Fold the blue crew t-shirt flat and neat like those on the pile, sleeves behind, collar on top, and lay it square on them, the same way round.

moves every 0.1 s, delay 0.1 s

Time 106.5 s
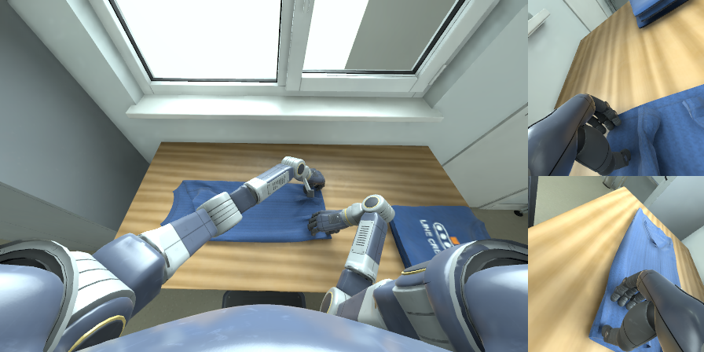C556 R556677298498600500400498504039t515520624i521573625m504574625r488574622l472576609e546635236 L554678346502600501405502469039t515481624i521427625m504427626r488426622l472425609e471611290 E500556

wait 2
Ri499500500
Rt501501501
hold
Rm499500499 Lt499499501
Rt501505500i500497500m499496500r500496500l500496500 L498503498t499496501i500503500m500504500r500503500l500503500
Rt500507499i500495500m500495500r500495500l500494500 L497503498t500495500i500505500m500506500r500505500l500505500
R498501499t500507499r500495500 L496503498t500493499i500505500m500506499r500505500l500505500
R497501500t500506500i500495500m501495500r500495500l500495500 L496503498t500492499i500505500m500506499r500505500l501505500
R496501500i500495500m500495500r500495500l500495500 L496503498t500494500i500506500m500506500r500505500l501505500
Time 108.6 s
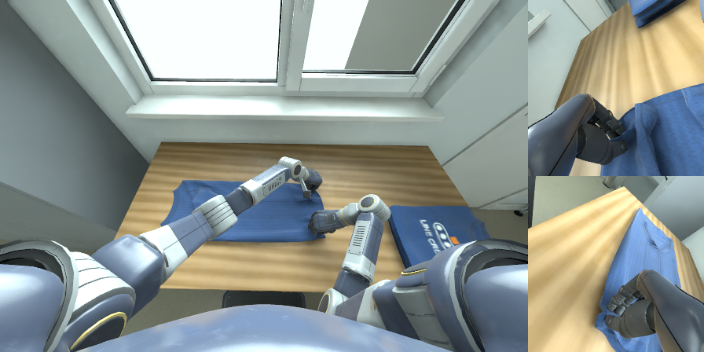C556 R553677298498600500400498504003t515536626i521553626m504554626r487552622l472555609e545634236 L551677346502600501405503469005t516466625i521446627m504446626r488447622l472446609e467614289 E500556

Ri500494498m500493499l500495500 Lt501477492i498513495m501507496
Rt502519494i499492497m500496497 Lt503464484i498519491m501510494
R500501500t504534487i498487494m501493495 Lt504461481i498522490m501511494
Rt506544478i497481490m501490493 Li499523489
R500502500i498480490
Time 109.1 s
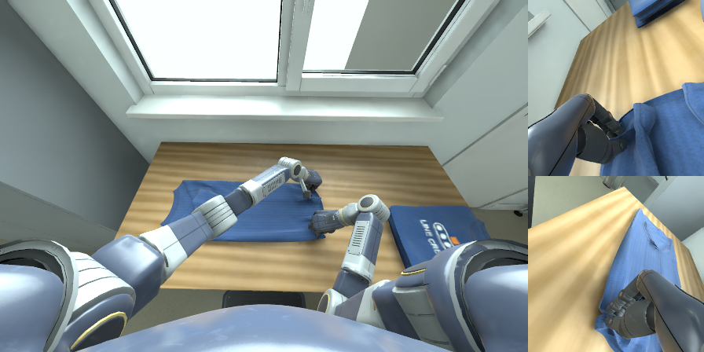C556 R552677298498600500400498504000t514536625i521549625m504551626r487547622l472549609e544634235 L551678346502600501405503469002t515464625i520447626m504448626r488453622l472451609e467614289 E500556

Rt506541479 Lt505462481m501512494
hold
Rm503490495 Li498524489
Rt506540479
Ri498477489
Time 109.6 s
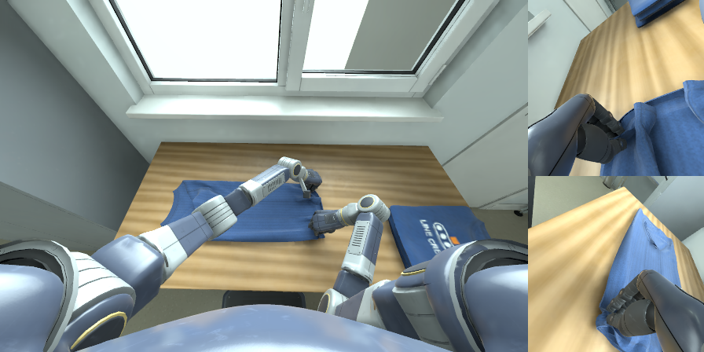C556 R552677298498600500400498504000t514538625i521551626m502551625r487547622l472549609e545634235 L551678346502600501405503469001t515464625i521447626m501448626r488453622l472451609e467614289 E500556

Rm502489494 Lt505461480
R499501499 L498503499
R498498499 L497500499499501501500
R497494500500501500500 L496496499
R495488500500501499500 L494489499499501502500
R492482498500501499500t506540479 L492482500499502503500
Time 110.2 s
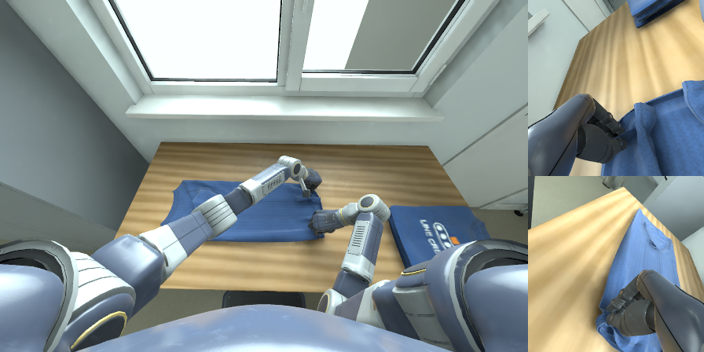C556 R551676298498600500400498505000t514538625i521551626m501551625r487547622l472549609e544634235 L550676345501600500405501470001t516464625i521447626m501448625r488453622l472451609e466614289 E500556

R489477498500502499500 L489476500500503503500
R486474498500502499500 L486474500500503502500
R483474498500502500500 L484475500499503502500
R482477498500503500500 L483477501499503502500
R484482498500503500500 L484480501500503502500
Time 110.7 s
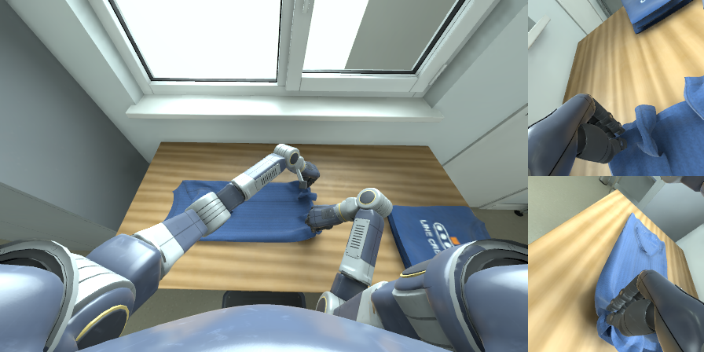C556 R546664297500600500400500507000t514538625i521551626m501551625r487547622l472549609e542634234 L544665346497600499403497475001t516464625i521447626m501448625r488453622l472451609e462614291 E500556

R487486498 L486485500
R490491498500501500500 L490491499500501501500
R493495498 L494495500
R497498499500501501500 L497497500
L499498499
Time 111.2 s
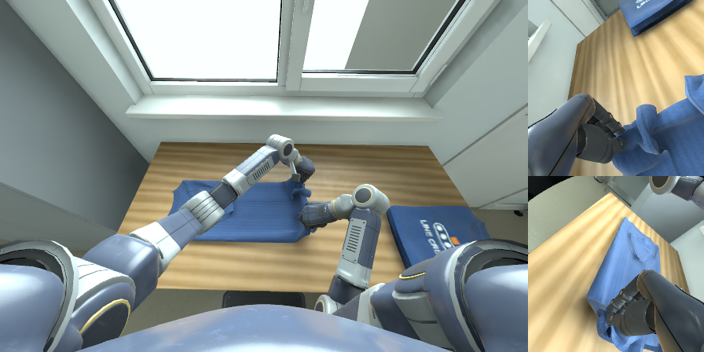C556 R539657297500600500401500511000t514538625i521551626m501551625r487547622l472549609e541634233 L537658346495600500403495478001t516464625i521447626m501448625r488453622l472451609e458614292 E500556

R500500499500500500500
hold
hold
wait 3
R498497499 L498497499
R496494499500501500500 L496494499500501500500
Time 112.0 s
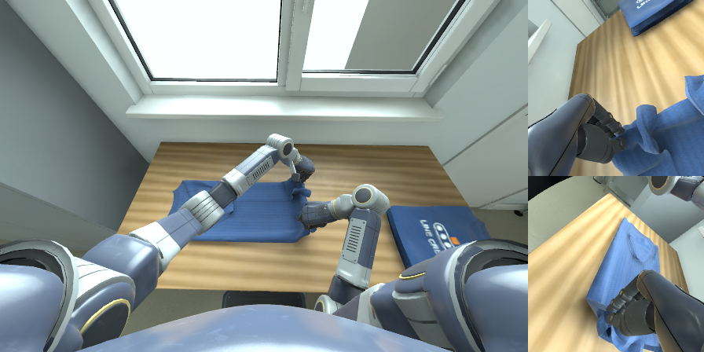C556 R539657297500600500401500511000t514538625i521551626m501551625r487547622l472549609e541634232 L537657346494600499403494478001t516464625i521447626m501448625r488453622l472451609e458614292 E500556

R494492498 L494492500
R494492498 L494491500
R493491498500501501500 L494490499
R492490499 L493490499
R491489499500501500500 L492489500500501501500
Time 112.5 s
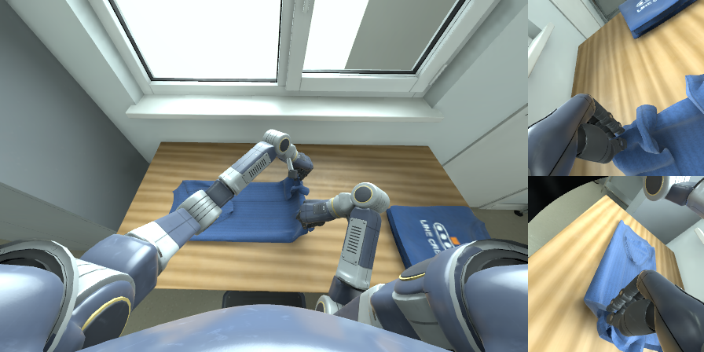C556 R536652296499600500401499513000t514538625i521551626m501551625r487547622l472549609e542634232 L535653346495600499402495479001t516464625i521447626m501448625r488453622l472451609e456614292 E500556

R491488498500502500500 L490487500
R489487498500502501500 L489485500
R487485498 L487484499500501501500
R485484499500502501500 L485483500500502501500
R482483499500502502500 L483482500
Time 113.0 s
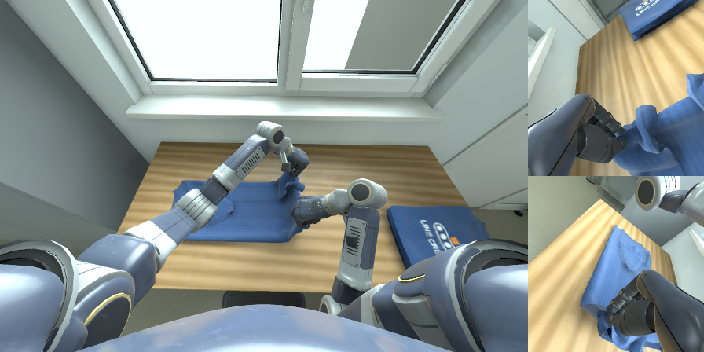C556 R530645296498600500401498515000t514538625i521551626m501551625r487547622l472549609e545634233 L528645347493600500402493481001t516464625i521447626m501448625r488453622l472451609e453613293 E500556

R480482498500502502500 L481481500500501501500
R478482498 L479481500500502501500
R476483499500501502500 L475482500500502501500
R472484499500501503500e529500516 L472483500500502502500
R468484499500500503500e533497522 L469483501500502502500e484496504
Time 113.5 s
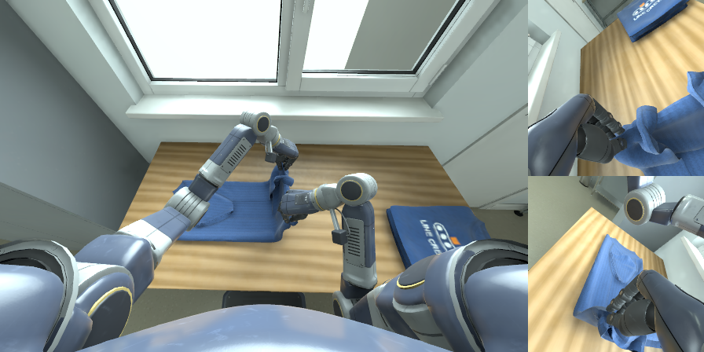C556 R516635296494600500402494518000t514539625i521551626m501551625r487547622l472549609e558635239 L515634347491600500402491484001t516464625i521447626m501448625r488453622l472451609e446613294 E500556

R466483500500500504500e532495529 L466483501500502502500e482496503
R461483500501500505500 L461484500499502502500
R458484500501500505500 L458484501499502502500
R456486499500500505500 L455486501500503502500
R454489500500501505500 L453489501500503502500
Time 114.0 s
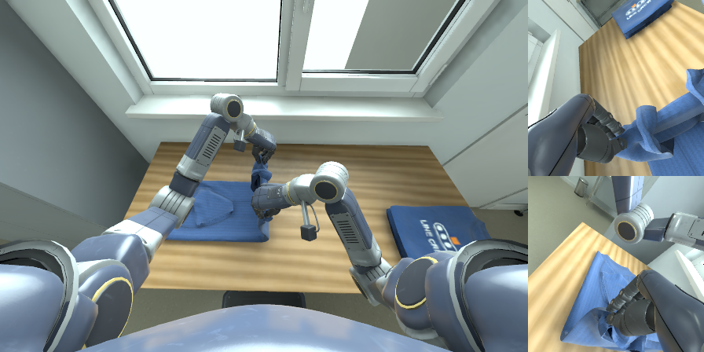C556 R494626296487599500402487517000t514539625i521551626m501551625r487547622l472549609e570630259 L493626348488599500401488488001t516464625i521447626m501448625r488453622l472451609e436611294 E500556

R453494500500501506500 L453493500499502502500
R452499500501500506500 L452498500499502503500
R452503501501499506500 L452503500500502503500
R452507501501499507500 L452507501500502503500
R452511500501498508500 L452510501499502504500
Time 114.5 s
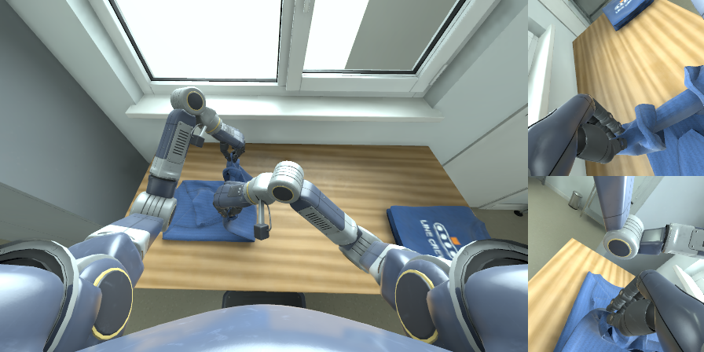C556 R470625297478598500404479516000t514539625i521551626m501551625r487547622l472549609e565627272 L469626349484599500402484492001t516464625i521447626m501448625r488453622l472451609e428612291 E500556

R453514500501497507500e485496512 L453513500499502504500
R455516501501498507500e485495512 L455515500500502504500
R458518501502498507500 L458516500500502504500
R462519501502498507500 L461517500500502503500
R465520501501498506500 L464519500500501503500
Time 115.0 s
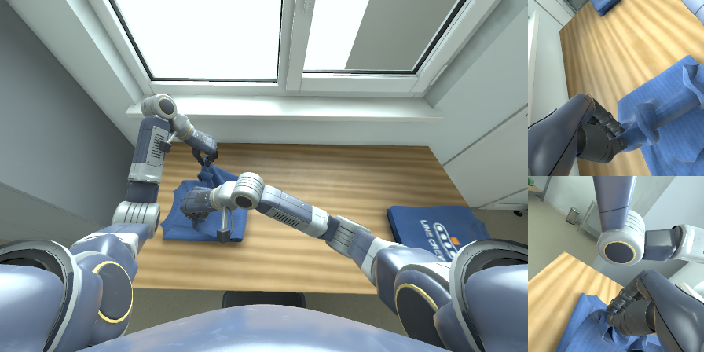C557 R444634297467594500406467511000t513539625i521551626m501551625r487547622l472549609e556624279 L443634349478598500403478496001t516464625i521447626m501449625r488453622l472451609e419612286 E500556

R468523501501498506500 L468522500500501503500
R470526502502498506500 L470524501500502503500e489499493
R473527502502499505500 L473524500500501503500
R477527501501499505500 L476524500500501503500
R480525500501499505500 L480523500500501503500
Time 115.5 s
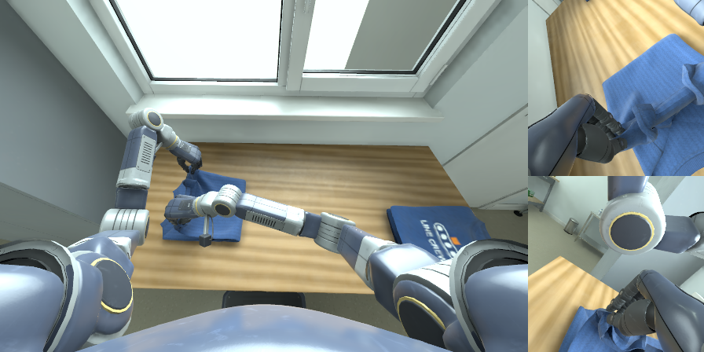C557 R425648297457590499410457507000t513539625i521551626m501551625r487547622l472549609e546622282 L424649350473596500404473498001t516464625i521447626m501449625r488453622l472451609e413613281 E500556

R482524501502500504500 L482521499500501503500
R485522500501500503500 L485520499500501503500
R487520499500499503500 L487519499
R489518500501499503500 L489517499500500502500
R491516500501500503500 L491515499500501502500
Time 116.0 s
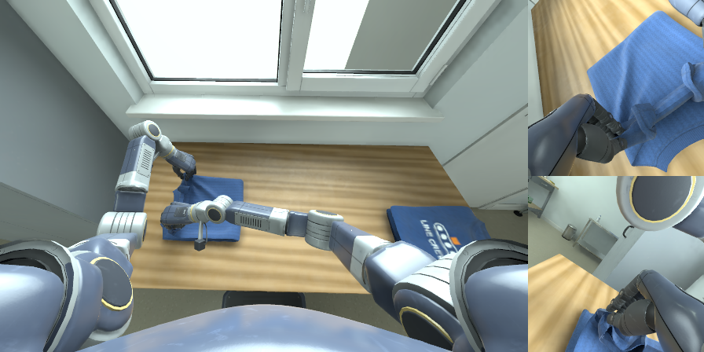C557 R416660298452588500413452505000t513539625i521551626m501551625r487547622l472549609e539620283 L415660350469595500405469499001t516464625i521447626m501449625r488453622l472451609e412613279 E500556

R493514499501500503500 L492513499
R494512499 L493512499501500501500
R495511498500500502500 L495511499501500502500
R496509499 L496510499
R497508499500500501500 L497508499
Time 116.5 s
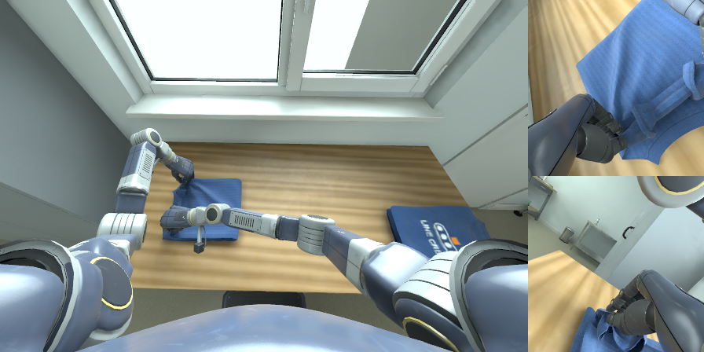C556 R412667298448586500414449504000t513539625i521551626m501551625r487547622l472549609e534622279 L411668350467594500406467500001t516464625i521447626m501449625r488453622l472451609e412614279 E500556

R497507499500500502500 L497507499500500501500
R497507498 L498506499
R498506498501500501500 L498505499
hold
L500500499
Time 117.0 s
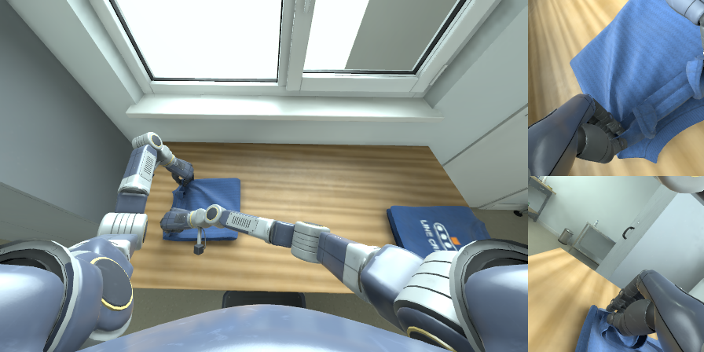C556 R410671298447585500415447504000t513539625i521551626m501551625r487547622l472549609e531623275 L409671350466594500406466500001t516464625i521447626m501449625r488453622l472451609e412614279 E500556

R501499499
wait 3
R502499499 L501499499
L502498499
R502499499
hold
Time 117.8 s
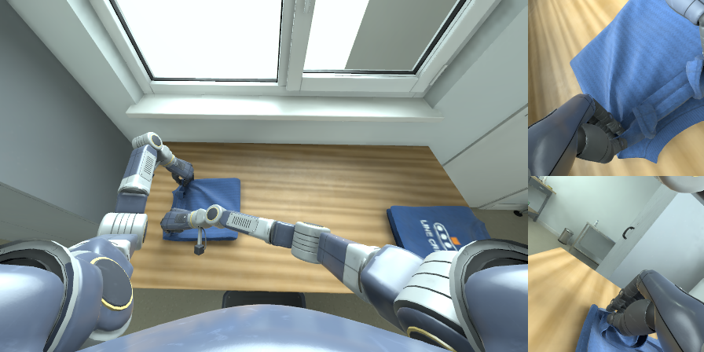C556 R410671298447585500415447504000t513539625i521551626m501551625r487547622l472549609e531623275 L410671350466594500406466500001t516464625i521447626m501449625r488453622l472451609e412614279 E500556

hold
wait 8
R503496499 L503497499
R505494499 L505494499
R506492499500500499500 L506492499
R507490499e509495512 L507490499
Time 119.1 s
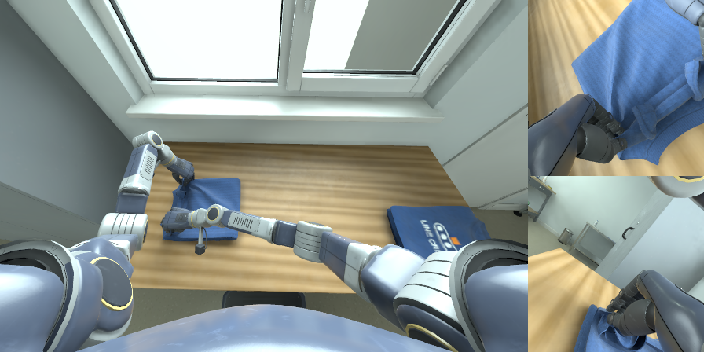C556 R412669298447585500415447504000t513539625i521551626m501551625r487547622l472549609e532623276 L411669350466594500406466500001t516464625i521447626m501449625r488453622l472451609e413614279 E500556

R508487499500500499500e511495514 L509488499
R510485499499500499500e513495513 L511486499500499499500
R513483499499500498500e516495514 L514483499
R515480498e518495512 L517480499500499499500
R518477498499501498500e519498507 L520478499501499498500
